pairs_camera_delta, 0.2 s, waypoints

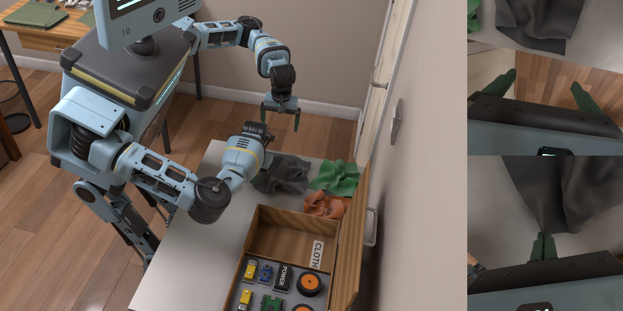R 68 82 1454, 2 72 69, 89 30 -33, 2. L 165 -110 1554, 3 73 68, -96 -18 23, 109. Base. Camera 1096, -2 -73 -69

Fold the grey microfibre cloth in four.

R: position x=+0 y=+0 z=+0 grip=-2 | L: position x=-6 y=+8 z=-1 rotation rx=+0.1 ry=+2.5 rz=+2.4 grip=-40
